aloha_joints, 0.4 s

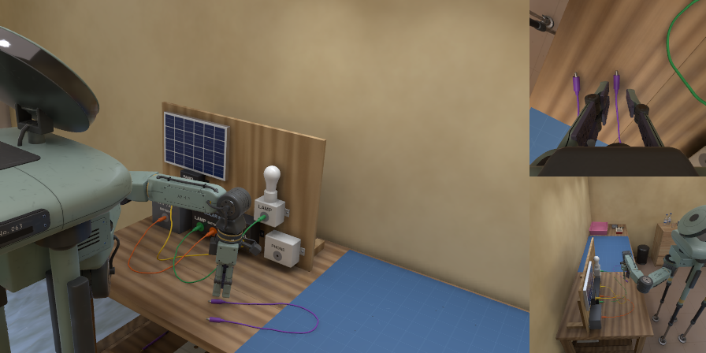R joints -46 97 82 126 -102 -97 155, 581 -96 54, -4 8 -100, 83 56 1, 28. Torso joints 591. Base. Camera -329 -792 809, 79 50 -36, 56 -83 6
[-0.806, 1.695, 1.431, 2.199, -1.785, -1.696, 2.712, 0.23, 0.591, 0.000, 0.000, 0.000]

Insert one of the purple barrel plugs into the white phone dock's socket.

[-0.811, 1.676, 1.444, 2.200, -1.771, -1.687, 2.726, 0.23, 0.590, 0.000, 0.000, 0.000]
